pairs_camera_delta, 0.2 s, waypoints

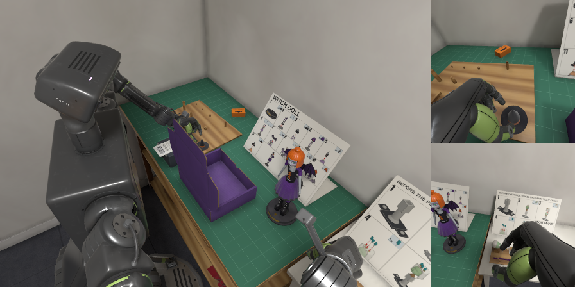R 238 242 636, -14 34 93, 94 -24 23, 17, tips 15 24 124, 16 69 126, 6 43 75, -10 40 66, -21 39 60. L -86 -34 1348, 44 77 46, -39 62 -68, 24, tips 15 -20 124, 15 -74 125, 6 -44 74, -10 -40 66, -21 -39 59. Base. Camera 954, -1 -74 -68

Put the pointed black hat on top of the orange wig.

R: grip=-1 thumb thumb_x=+0 thumb_y=+1 thumb_z=+0 index index_x=+0 index_y=+0 index_z=+0 middle middle_x=+0 middle_y=+0 middle_z=+0 ring ring_x=+0 ring_y=+0 ring_z=+0 little little_x=+0 little_y=+0 little_z=+0 | L: position x=+1 y=+3 z=+2 grip=-1 thumb thumb_x=+0 thumb_y=+0 thumb_z=+0 middle middle_x=+0 middle_y=+0 middle_z=+0 ring ring_x=+0 ring_y=+0 ring_z=+0 little little_x=+0 little_y=+0 little_z=+0 | base forward=+0 left=+0 turn_left=+0.0
